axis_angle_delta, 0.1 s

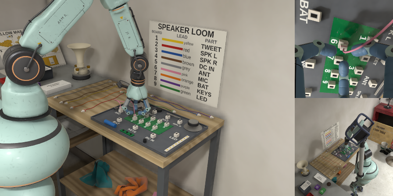R 407 -105 45, 6 14 -99, 97 -25 2, 26, tips 0 -21 133, 19 11 132, -18 10 133. Base. Camera -412 -900 603, 69 61 -39, 67 -74 2

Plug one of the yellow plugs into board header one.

position: -0.2 1.0 3.4; rotation: -0.09 0.09 -0.99 5.5; gripper: 2.5; thumb: 0.0 0.1 0.0; index: -0.1 -0.1 0.0; middle: 0.0 0.0 0.0
base: 0.0 0.0 0.0
